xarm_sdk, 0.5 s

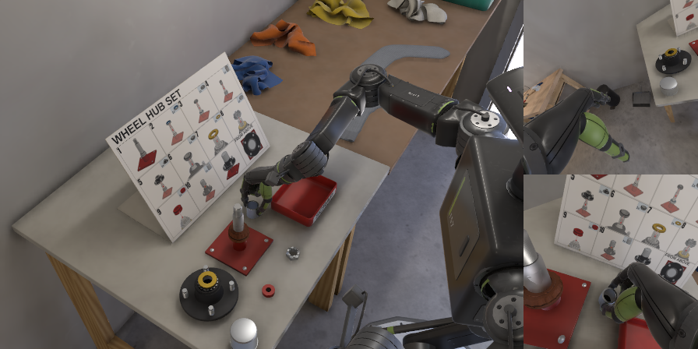R 531 -160 29, 16 25 -95, 85 -53 1, 16, tips 15 25 124, 15 67 126, 7 45 63, -10 42 56, -22 41 51. L 400 362 224, 0 0 -100, -100 0 0, 96, tips 15 12 123, 21 -106 124, 4 -106 125, -13 -107 122, -28 -104 102. Base. Camera 388 635 989, 10 -68 -72, -99 -15 0
right.set_servo_cartesian([531.2, -159.9, 29.2, 179.7, -17.5, 58.2])
right.set_gripper_position(143)
right.move_thumb(14.6, 24.6, 124.4)
right.move_index(14.6, 66.8, 126.0)
right.move_middle(6.6, 44.7, 63.3)
right.move_ring(-10.3, 41.9, 56.1)
right.move_little(-21.7, 41.4, 51.3)
left.set_servo_cartesian([400.4, 361.6, 223.8, 179.8, -0.1, -90.0])
left.set_gripper_position(850)
left.move_thumb(15.0, 12.0, 123.1)
left.move_index(21.1, -105.6, 124.2)
left.move_middle(4.0, -106.2, 125.3)
left.move_ring(-12.6, -106.9, 121.5)
left.move_little(-28.1, -104.4, 102.2)
base.move(0.0, 0.0, 0.0)

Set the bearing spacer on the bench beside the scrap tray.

right.set_servo_cartesian([531.2, -159.9, 27.8, 179.7, -17.5, 58.2])
right.set_gripper_position(262)
right.move_thumb(14.5, 16.5, 124.5)
right.move_index(14.6, 76.6, 125.9)
right.move_middle(6.6, 42.7, 70.7)
right.move_ring(-10.3, 40.9, 62.1)
right.move_little(-21.7, 40.4, 55.3)
left.set_servo_cartesian([400.3, 361.3, 224.0, 179.9, -0.1, -90.0])
base.move(-0.1, 0.1, 0.0)
